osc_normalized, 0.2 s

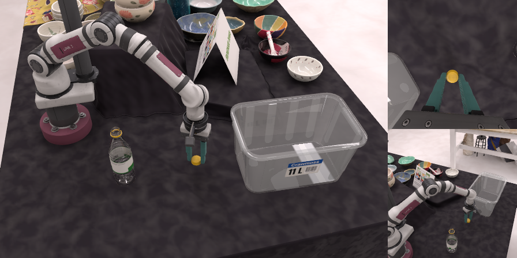R 300 399 62, 0 1 -100, -48 -88 -1, 31. Camera 1092 224 966, -70 15 -69, 22 98 -1

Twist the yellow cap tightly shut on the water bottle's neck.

[-0.001, -0.032, 0.267, 0.004, 0.001, 0.072, 1.00]
